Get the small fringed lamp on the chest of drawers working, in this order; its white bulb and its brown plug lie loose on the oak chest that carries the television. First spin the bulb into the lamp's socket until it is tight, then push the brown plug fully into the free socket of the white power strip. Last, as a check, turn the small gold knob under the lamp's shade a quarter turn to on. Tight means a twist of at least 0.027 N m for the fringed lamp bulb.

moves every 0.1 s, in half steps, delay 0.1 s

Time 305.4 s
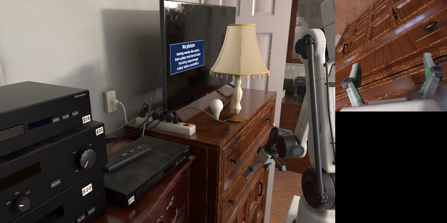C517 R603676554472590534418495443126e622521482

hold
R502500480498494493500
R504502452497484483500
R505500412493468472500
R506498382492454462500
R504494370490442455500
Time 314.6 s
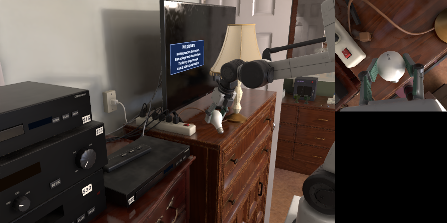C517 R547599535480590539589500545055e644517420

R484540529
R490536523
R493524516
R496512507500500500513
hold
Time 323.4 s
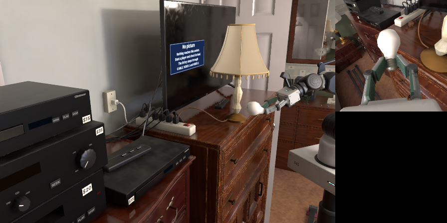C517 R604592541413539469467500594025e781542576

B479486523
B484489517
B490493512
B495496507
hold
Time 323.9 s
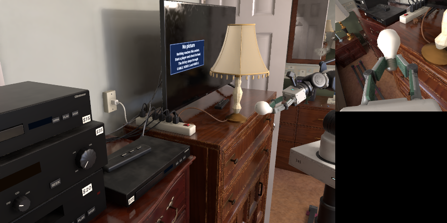C517 R612592542416539463460500592025e786542591

hold
hold
hold
hold
hold
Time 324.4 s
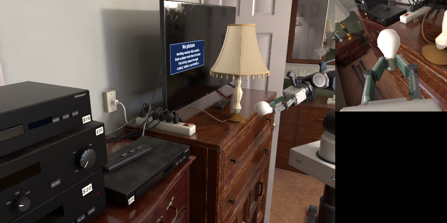C517 R612592542416539463460500592025e787542592

hold
hold
R497494494496500510500
R494488486491502519500
R488482478486504530500
R488478472484504537500
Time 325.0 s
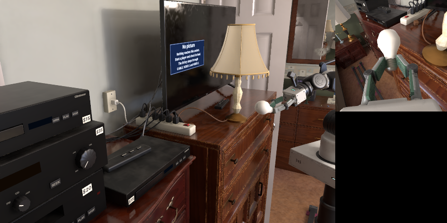C517 R612591542414535463460500592025e786542593

R488474469483504542500
R492472471482504543500
R493470472482504543500
R496470472482504543500
R499470472483504544500
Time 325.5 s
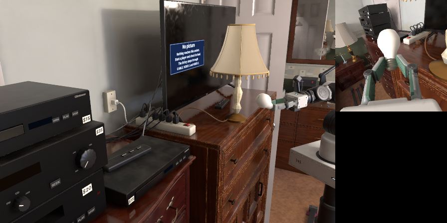C517 R609586536407505463463500593025e776535599

R503470470485506543500
R510474477486512536500
R515480484490518526500
R518488492495526517500
R518494498497534509500
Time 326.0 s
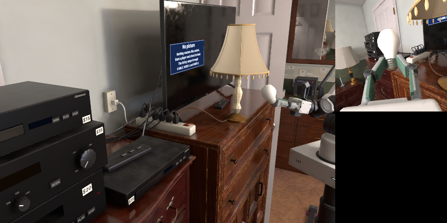C517 R610579531408474472470500596025e749521599

R516500501499542504500
R516506504500546497500
R514508505501548496500
R512508508501548493500
R512506511501548493500
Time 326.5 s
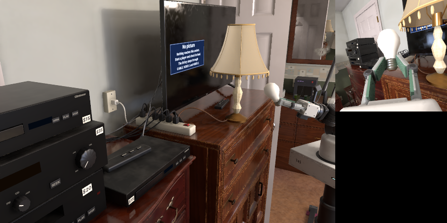C517 R614579531404472496496500600025e735518600

R509504511498548493500
R507504510498548493500
R505502510498548496500
R505502510500548497500
R505502510499548499500
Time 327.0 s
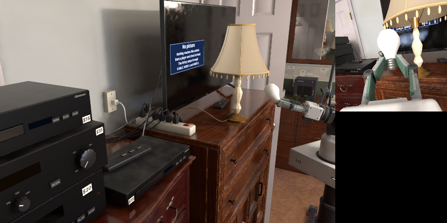C517 R616581533407477528529500596025e722514589

R503502508499548499500
R503502508497550497500
R502502507499548499500
R503502506499546499500
R503502506499538499500
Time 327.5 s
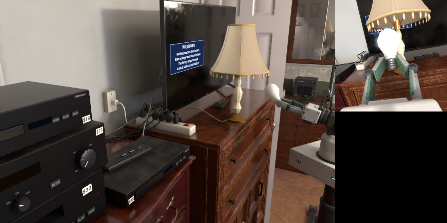C517 R617582535423479561562500578025e710513571

R502500504497526500500
hold
hold
hold
hold
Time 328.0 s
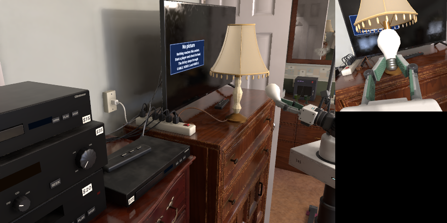C517 R617582536433480572573500568025e707513566

R478496509500504500500
R457494520500508500500
R438488535497512503500
R434482545495514506500
R441470554493516510500
R448460558495520514500
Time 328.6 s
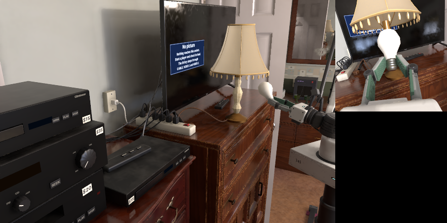C517 R608580541439480577578503563025e704514565

R458456554502524521500
R465454547512528525500
R472458539522528526500
R473462532528528523500
R474462528530524520500
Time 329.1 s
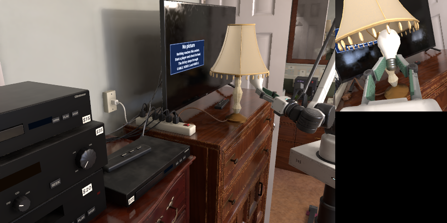C517 R599571552457468584586513549025e696515561

R474464522530520514500
R481474515522514509500
hold
R499496501504502501500
hold
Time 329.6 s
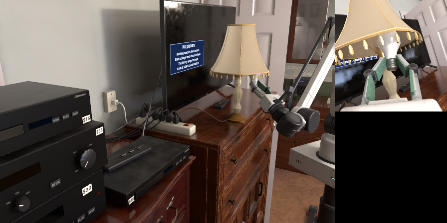C517 R595565555470451582590513541025e689517558

R500500500
hold
R494492503504502501500
R485476508511508502500
R475462512514512502500
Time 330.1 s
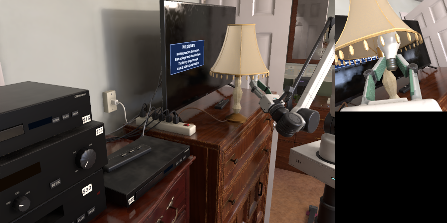C517 R595565555470451582590513541025e688517558

R471454514514512502500
R472450512514510502500
R475448512517508502500
R475452509520508502500
R475458509523506505500
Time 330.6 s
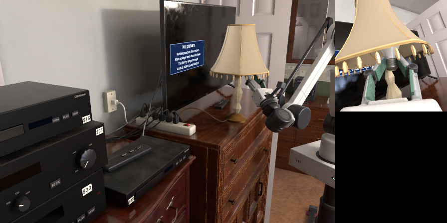C517 R590556558477442578593510535025e686517560

R476466508524504506500
R479474508523502508500
R482482508521502506500
R483484509519502506500
R483486509519502506500
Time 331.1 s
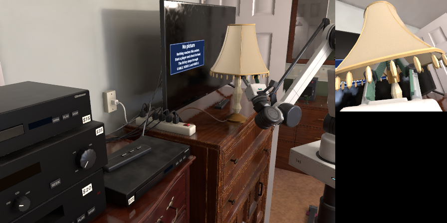C517 R586549560482430569594509533025e683518561

R486486512517502508500
R486488512517504508500
R488490516514504508500
R488490519509504505500
R492492523503502500500
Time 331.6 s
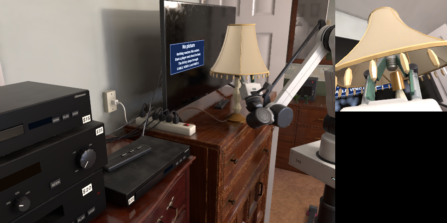C517 R582546563488420559594510532025e677520562

R494494521496500493500
R497498521491500489500
R496498519490498488500
R496500516490498488500
R498500514490498488500
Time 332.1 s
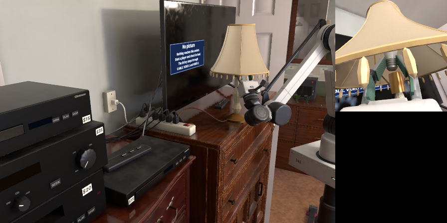C517 R581545567485423561595507531025e680519563

R498500514490498488500
R498500511491498489500
R497500509
hold
R497504500
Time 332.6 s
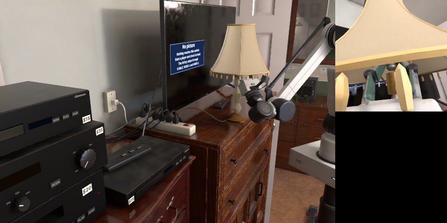C517 R581545570479428566595502532025e685517565

R499506501
hold
hold
R497502500
R497502500499500499510
R497500500499500499509
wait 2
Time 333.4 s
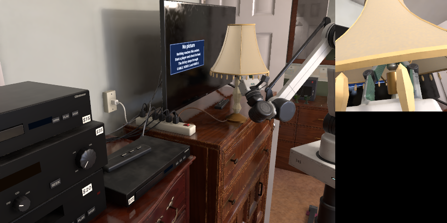C517 R580545570478428566595501532034e685517565

R501502499
R504510490501498499500
R508520480
R512528473500496497500
R512534470497494497500
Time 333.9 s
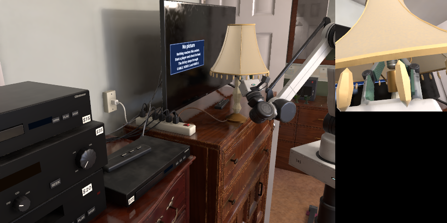C517 R581547568477428566594500533034e684517564

R514538467491488495500
R518542463486482492500
R524544462480474489500
R530542465477468487503
R533538473477464487500
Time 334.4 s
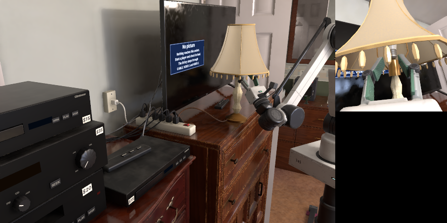C517 R584554561468434568591499542034e686517562

R535534480478462485508
R535530489480460487500
R535526494483458486505
R537522502485458486500
R534520507488456486505
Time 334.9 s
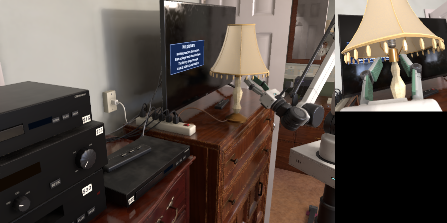C517 R591561557444448565576499565048e701514568

R534516513490456485500
R533514517491456486505
R530512520491456486500
R526512522491454489505
R521510522493454490500
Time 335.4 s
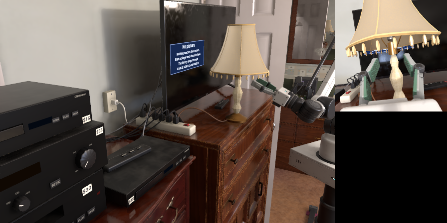C517 R598565560420461546550499587060e730515587

R517508526494454492504
R508504529494454495500
R503502532496454496500
R498500531494456497500
R495502528497460497500
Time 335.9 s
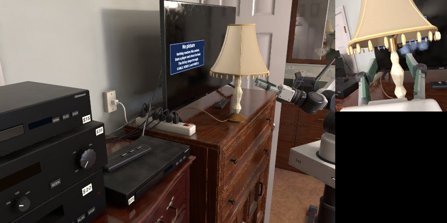C517 R601566565409465522522502597068e753522594

R497504521497472497500
hold
hold
R499500501
hold
